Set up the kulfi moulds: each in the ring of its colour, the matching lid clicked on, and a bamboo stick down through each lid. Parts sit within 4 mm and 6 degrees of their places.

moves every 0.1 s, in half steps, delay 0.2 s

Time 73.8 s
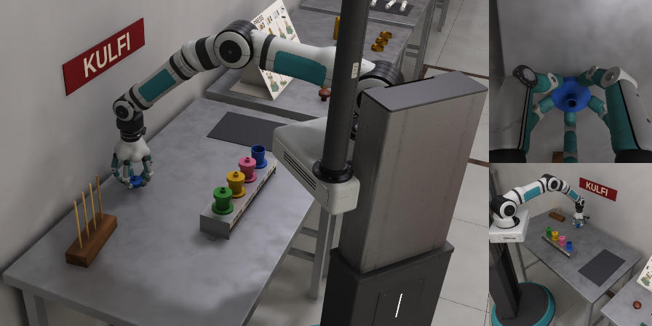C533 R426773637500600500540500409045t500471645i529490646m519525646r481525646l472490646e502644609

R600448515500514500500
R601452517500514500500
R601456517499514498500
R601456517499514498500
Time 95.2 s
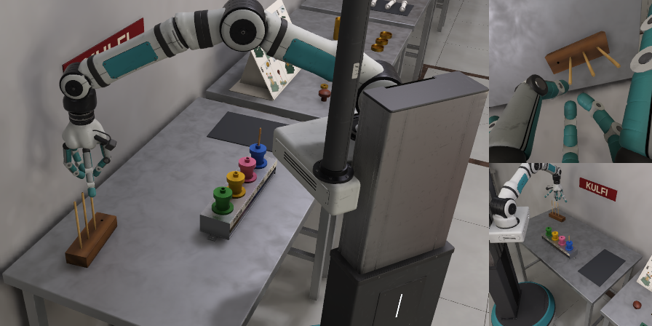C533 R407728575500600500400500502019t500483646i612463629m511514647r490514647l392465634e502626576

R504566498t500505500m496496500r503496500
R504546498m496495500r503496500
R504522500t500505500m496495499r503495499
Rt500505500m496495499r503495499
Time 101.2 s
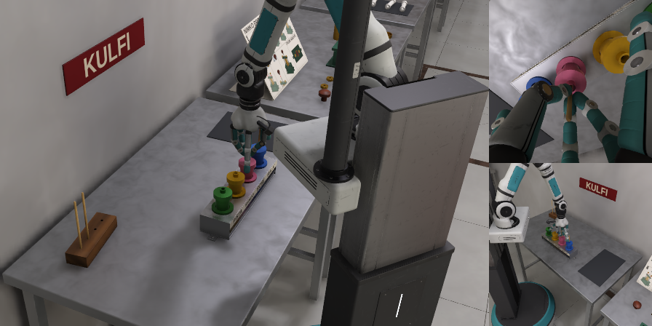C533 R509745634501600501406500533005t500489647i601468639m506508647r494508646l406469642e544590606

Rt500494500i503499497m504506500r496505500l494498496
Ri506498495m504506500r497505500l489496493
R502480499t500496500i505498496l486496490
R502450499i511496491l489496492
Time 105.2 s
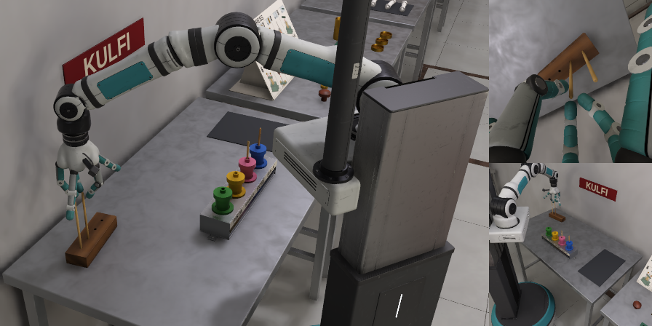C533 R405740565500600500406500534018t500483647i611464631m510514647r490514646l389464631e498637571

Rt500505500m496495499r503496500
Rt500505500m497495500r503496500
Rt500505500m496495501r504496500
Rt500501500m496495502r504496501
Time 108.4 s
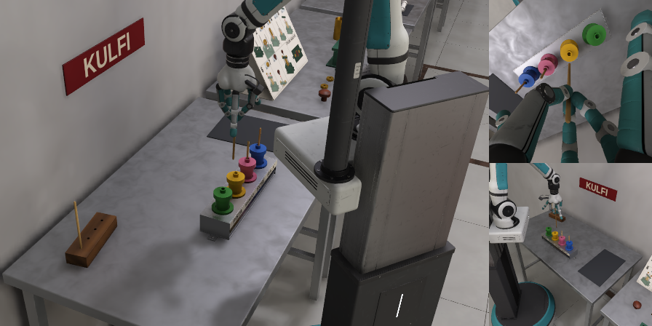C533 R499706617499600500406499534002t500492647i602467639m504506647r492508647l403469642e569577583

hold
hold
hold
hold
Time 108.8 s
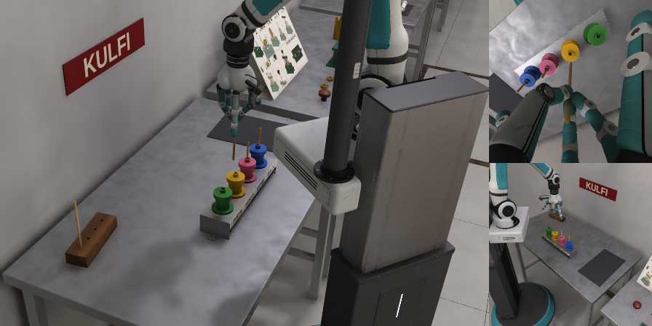C533 R499706617500600500406500534002t500492647i602467639m504507647r493508647l403469642e569577583

hold
R510514493
R518530486
R514534487
R507532495
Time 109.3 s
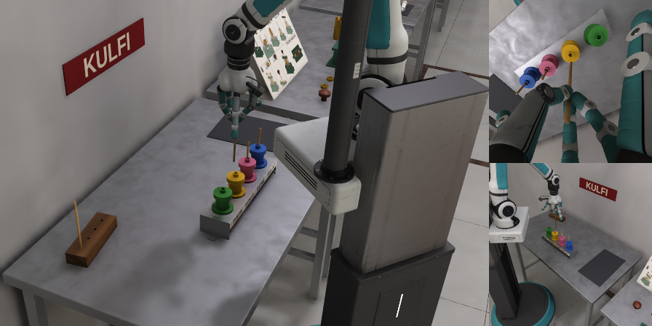C533 R500708616500600500406500534002t500492647i602467639m504507647r493508647l403469642e569577583

R504534498
R502534499t499506497m499498499r504494496
R502534499
R502532499502500499500
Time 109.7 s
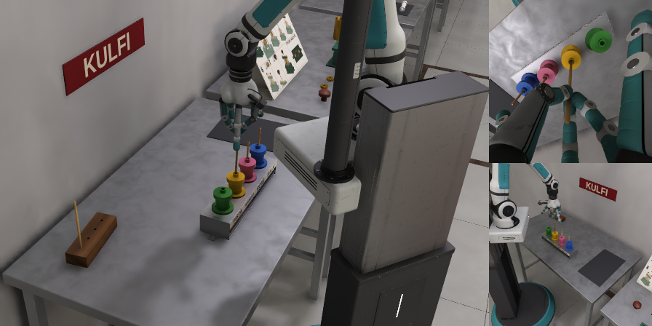C533 R501717615500600500406500533002t500492647i602467639m504507647r493508647l403469642e563578586

R502520499
R502506499
hold
hold
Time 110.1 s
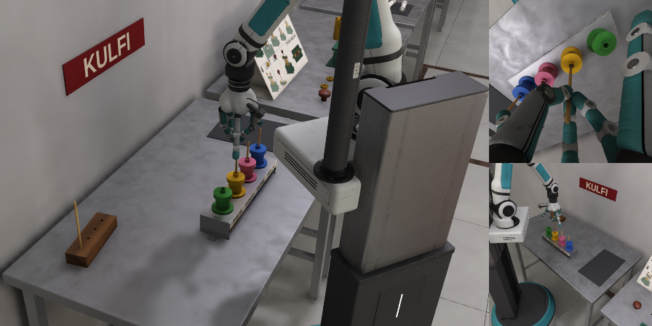C533 R501722614500600501406500534002t500492647i602467639m505507647r493508647l403469642e559579587

R501530497r505494495
R500566496502500499500
R498588496504500498500
R499588498t499504498r504495497l496499497
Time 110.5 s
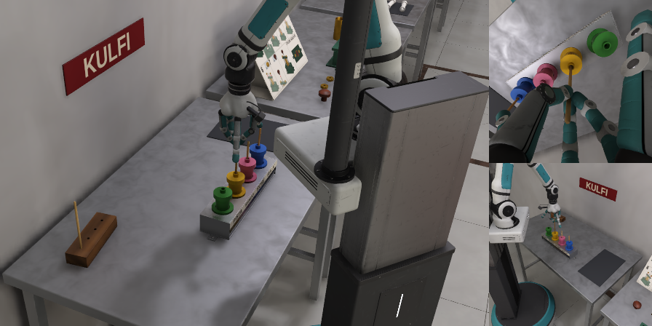C533 R501728614501600501406500534002t500492647i602467639m505507647r493508647l403469642e553582590

R504572498t500501499m500499499r501498499l499500499
R504550500t500499500m500501500r499500500l499500500
R504524500m500501500
Rt500499500m501501500r500501500
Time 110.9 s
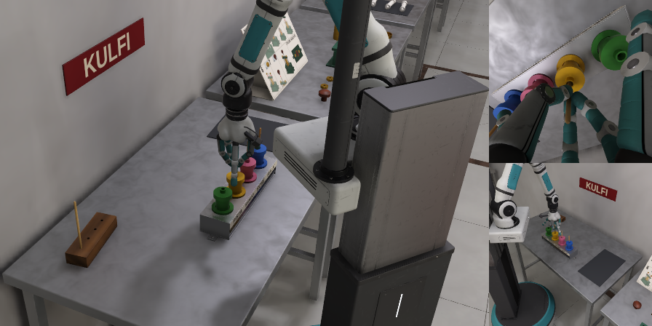C533 R501743614501600502406501534003t500491647i602467639m505507647r493509647l405469643e541588594

Rm501501500r500501500
Rt500497500i501500499m503503500r499503500l498499499
Rt500494500i505498496m504506500r497505500l494498495
Rt500493500m504506500l492497494
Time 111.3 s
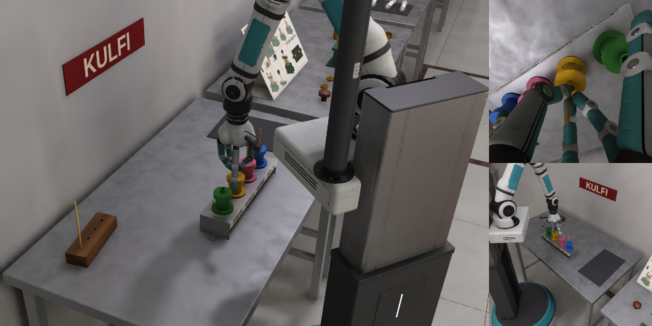C533 R501745614501600502406500534007t500489647i602467639m506508647r492510647l402468641e539590596

R502478499i504498497r498503499l491497493
R502448499i507498494l493498494
R492426492i507498494
R475420483i505498496l496499497
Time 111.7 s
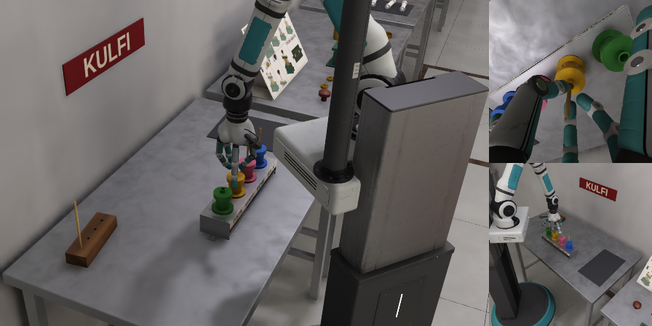C533 R501742614501600502406500533019t500483647i606466636m510514647r489514647l395466636e540589595

R449434468i503499497l495498495
R425458454
R412476449
R409482448l496499496
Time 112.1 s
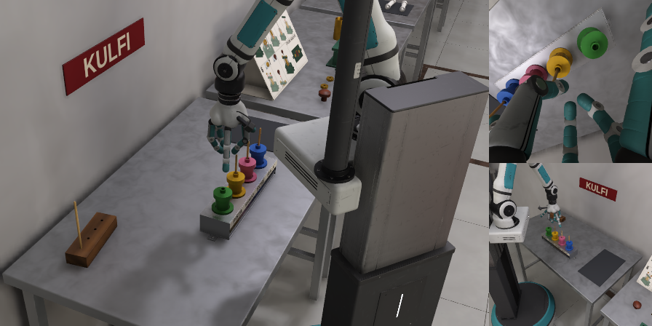C533 R493728609501600503406500534020t500482647i611464630m510514647r489514646l394466635e550583589

R411484447i501500499
R412486445
R410488446
R410490446496498502500
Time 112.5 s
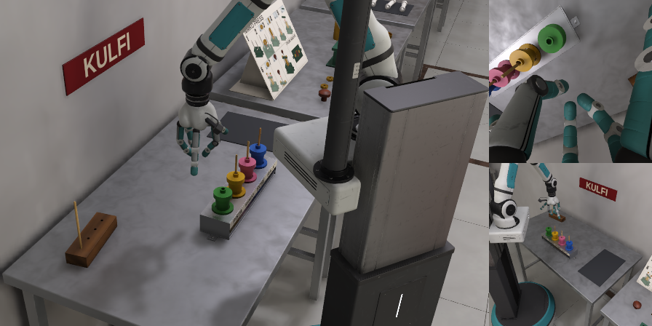C533 R471724596501600503406500534020t500482647i613464629m510514647r489514646l395466636e540587583

R410490446
R410492446
R410492446
R411494447
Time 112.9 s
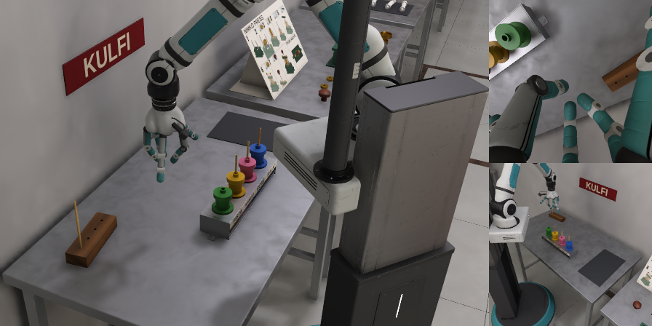C533 R453722586501600501406501533020t500482647i613464629m510514647r489514646l395466636e531592581

R411496447499500503500
R410496446
R410498446
R410500446
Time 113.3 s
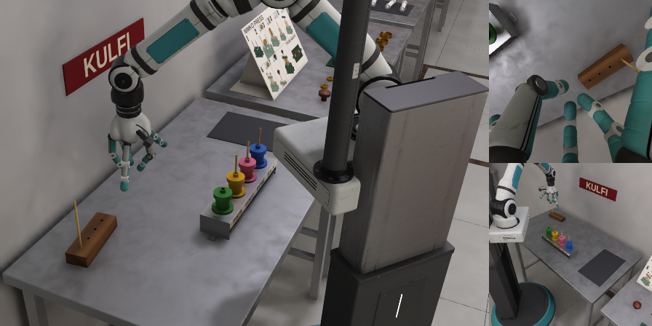C533 R433721574501600501406501533020t500482647i613464629m510514647r489514646l395466636e520601576

R410504446499500503500
R411508447
R423516453
R438522464
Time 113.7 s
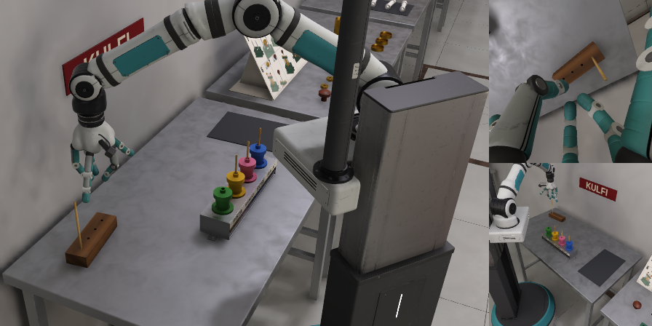C533 R414722562501600501406500533020t500482647i613464629m510514647r489514646l395466636e508616571

R464516479
R490506491
hold
R504496500498500501500
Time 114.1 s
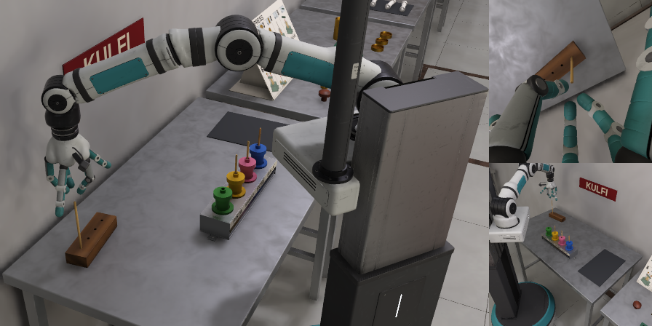C533 R402726555500600501406500533020t500482647i613464629m510514647r489514646l395466636e500634567

hold
R503500501
R502514499
R502532499
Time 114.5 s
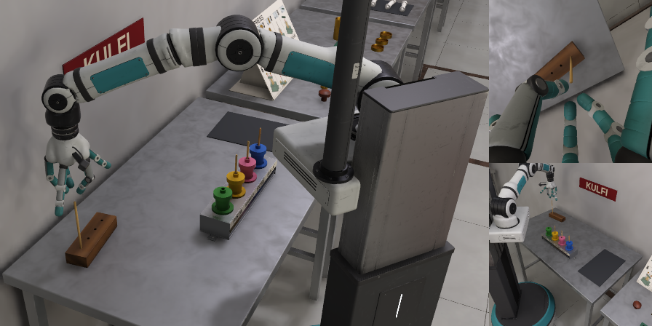C533 R402726555500600500406500533020t500482647i613464629m510514647r489514646l395466636e500634567

R502556499
R502570499t500501500m499499500l492497493
R504570500t500505500m497496500r502498501
R504556500t500506500r503497501l494498494
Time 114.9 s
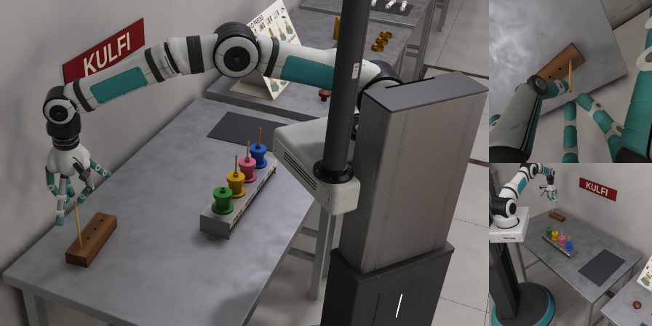C533 R402735555500600500406500533020t500482647i613464629m510514647r489514646l394466636e498638567

R504534500t500506500m497495500r503496500
Rt500506499m497495499r504495499
Rt500506499m496495499r504495499
Rt500505500m496495501r503495500
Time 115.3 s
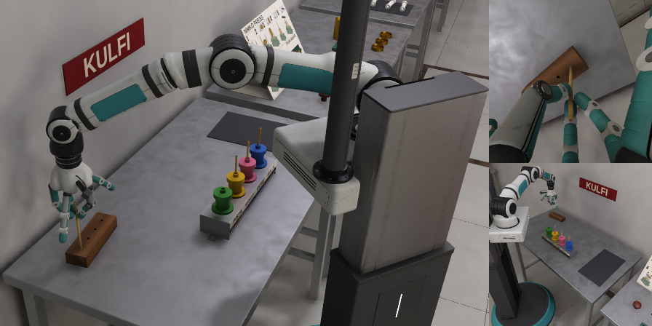C533 R402746555500600500406500533009t500489647i613464629m507510647r492511647l388464630e497644567

Rt500501499m497497501r501499499
Rt500504497i498500502m498497497r502497497l501500502
Rt500505496i494502505m497496495r503496496l504501504
R502476499t500504497m498498496r502497498l506502505
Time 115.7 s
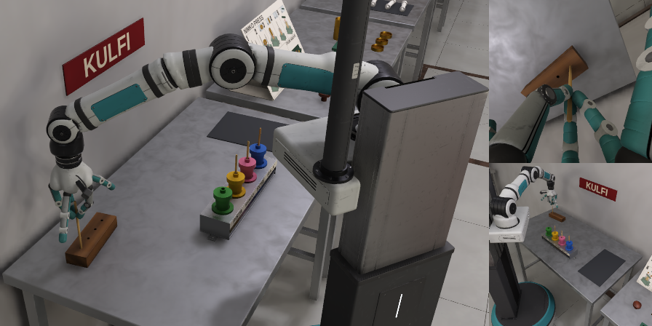C533 R402746555500600500406500533004t500491647i613464629m505507649r493509647l387463629e497644567

R503442501t500503498i494502505l506502505
R524420509i494502504l506502505
R554420522i494502504l506502504
R576430534i495502504l506502504
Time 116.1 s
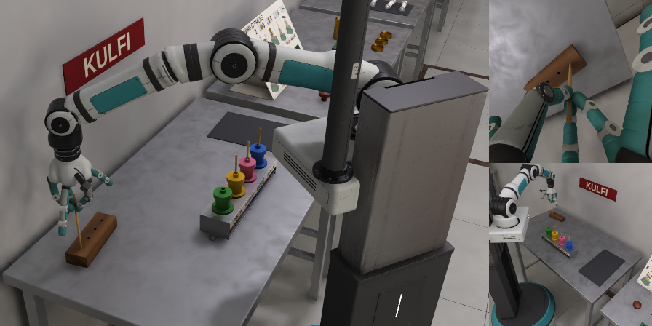C533 R403736556500600500406500533003t500492646i605466635m505507646r493509647l394466635e499636567

R590442541500502500500
R598452544t500504498i497501502l503501502
R601456545t500505498i496501502m498497498r503496498l503501502
R601460545i496501502l504501503
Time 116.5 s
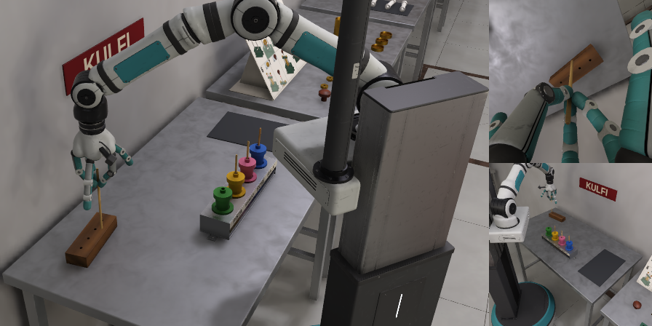C533 R421724564499600500406499534003t500492646i600468639m505507646r493509647l400467639e511611571

R599460546i496501502r503496497l504501503
R601462545i497501502m497497498l504501502
R602464547
R602466547
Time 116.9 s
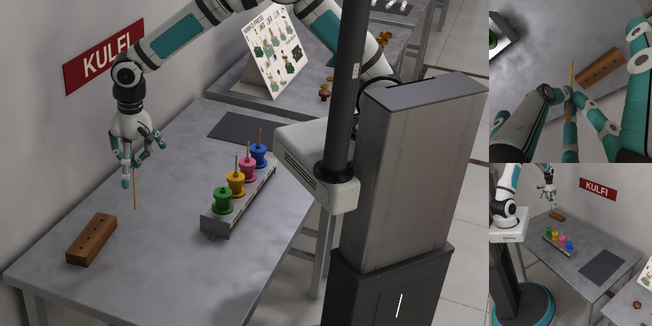C533 R442715574499600500406499534003t500492646i595469642m506507646r493509646l404469642e527595576

R602466547
R603470546
R603472546
R603474546
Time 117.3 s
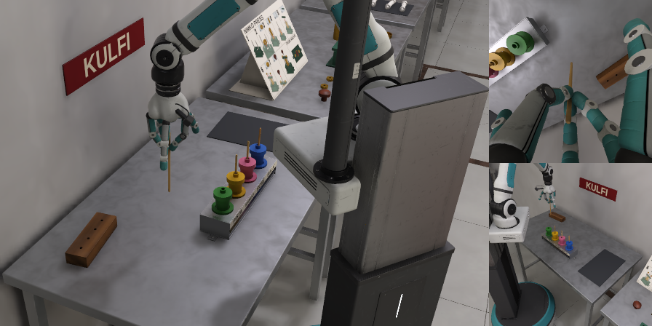C533 R461709583499600500406499534003t500492646i595469642m506507646r493509646l406469642e541586579

R602478547
R591492543
R575506537t500505497i499500501m497498498l501501501
R547510523
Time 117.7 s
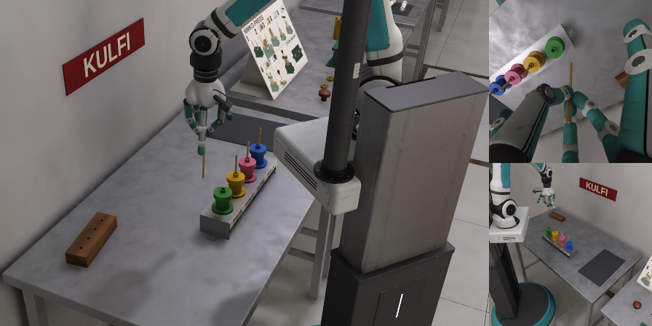C533 R485705594499600500406499534003t500492646i594469642m506507646r493509646l406469642e563578580

R519504509t500503498m498499499r502497498l499500500
Ri502499499l497499499
Ri504499498l496499498
Ri504499497l497499498
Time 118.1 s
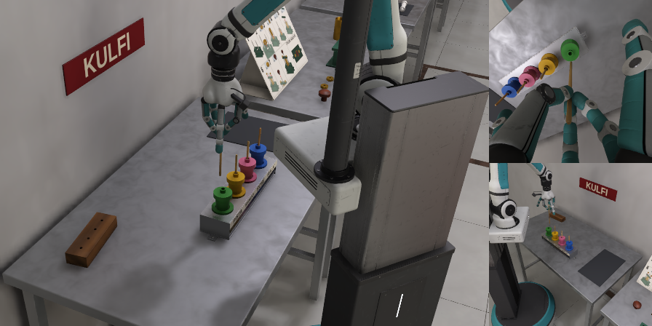C533 R490706597500600500406500534003t500492646i594469643m505507646r493509646l405469642e566577580

R508510494l498499498
R516528486
R516536486
R508532492
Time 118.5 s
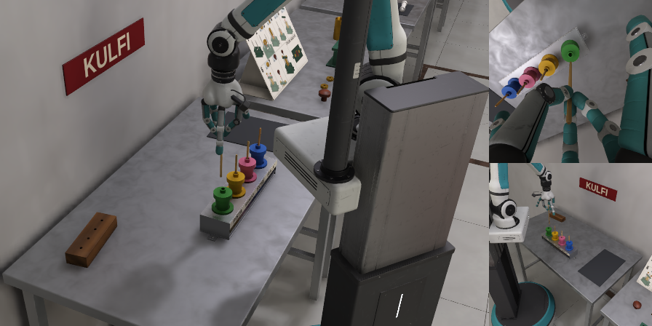C533 R491708596500600500406500534003t500492646i598468641m505507646r493509646l402468640e566577580

R503532497i501499499l499500500
R502534499
R502534499
R502534499
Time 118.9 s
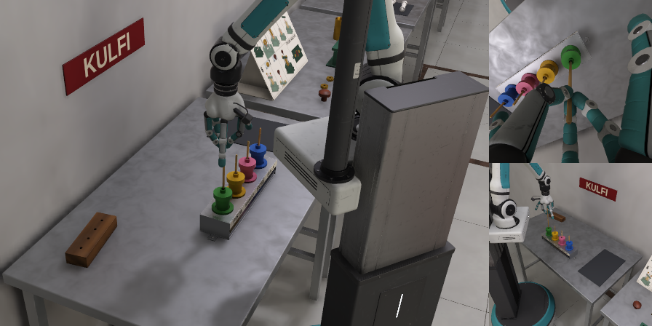C533 R492717595500600500406500534003t500492646i599468640m505507646r493509646l401468640e560579581

R502524499
R502510499
hold
hold
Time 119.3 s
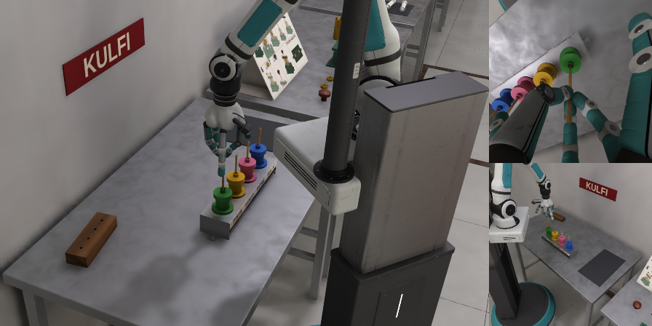C533 R492722595500600500406500534003t500492646i599467639m505507646r493509646l401468640e555580582

R502530499503500501500
R501566497
R503588497502498499500
R502588499502500499500r502498499
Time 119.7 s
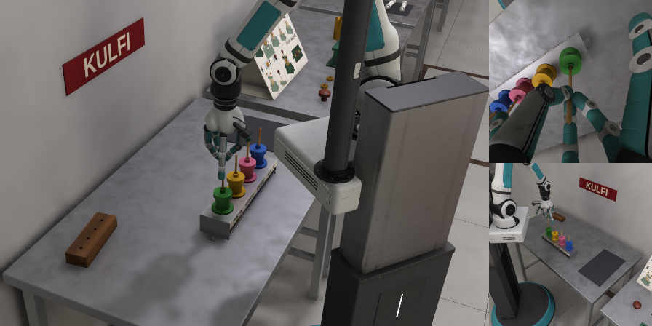C533 R492727594500600501406499534003t500492646i599467639m505507646r493509646l401468640e553581582

R502572499t500501500m500499500r501499500
R502548499501500502500t500499500m500501500r500501500
R504524500m500501500
Rt500499499m500501499r499501499
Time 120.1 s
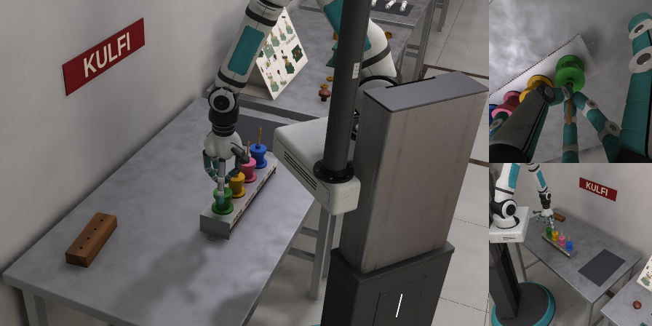C533 R492744594501600502406500534004t500492647i599467639m506507647r493510647l401468640e537589585

Rt500499500m501501500
Rt500497500m502503500r498503500
Rt500492500i505499497m504506500r496505500l496499497
Ri508498495r497504500l491497493
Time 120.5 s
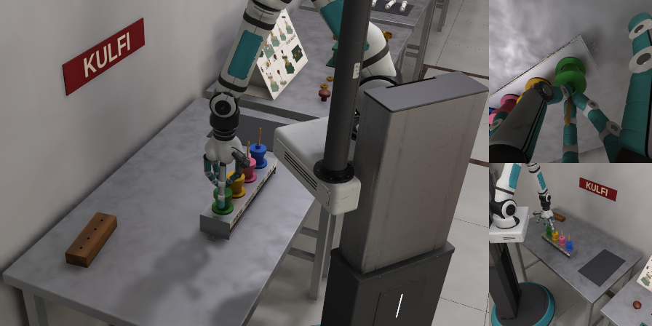C533 R492746594500600502406499534007t500490646i599467639m506508646r492511646l401468640e534590585

R502482499i509497494r499502500l490496492
R502460499i508497494l491497493
R502436499t500496501i506498495m503504501r499502501
R502420499t500492500m505506500r496505500l497499497
